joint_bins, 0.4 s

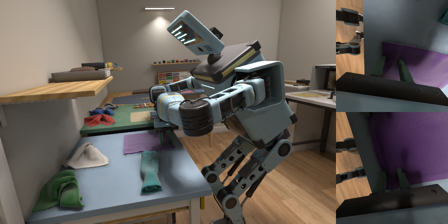R joints 103 38 -79 122 -103 84 -9, 420 -90 777, 1 22 -98, 100 0 1, 30. L joints 113 30 -89 118 79 -84 -2, 421 64 776, 1 -11 -99, 100 0 1, 36. Torso joints 309. Base. Camera 566 949 1162, -17 -95 -25, -98 19 -5

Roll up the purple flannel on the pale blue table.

128 127 128 126 128 129 127 39 128 128 128 126 128 128 126 38 128 128 128 128
